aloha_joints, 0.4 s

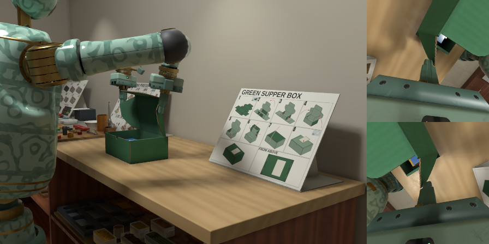R joints 112 35 -96 94 141 -102 23, 507 -133 193, -10 16 -98, 91 -37 -16, 0. L joints 95 37 -71 87 143 -130 23, 532 187 194, -13 -15 -98, -96 -24 16, 0. Torso joints 266. Base. Camera -249 -1223 327, 61 78 -13, 79 -62 0
[1.651, 0.647, -1.240, 1.519, 2.491, -2.264, 0.394, 0.00, 1.948, 0.615, -1.674, 1.649, 2.457, -1.784, 0.399, 0.00, 0.266, 0.000, 0.000, 0.000]

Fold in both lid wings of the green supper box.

[1.583, 0.525, -1.190, 1.484, 2.588, -2.420, -0.189, 0.00, 1.802, 0.485, -1.528, 1.558, 2.513, -1.960, -0.224, 0.01, 0.268, 0.000, 0.000, 0.000]
